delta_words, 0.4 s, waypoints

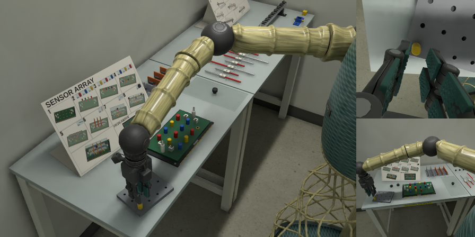R -112 964 789, 1 100 0, 69 -1 72, 24. Camera 1058, 1 64 77, 100 -1 0

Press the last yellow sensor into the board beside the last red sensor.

R left 1 down 6 away 2 tipnear 1
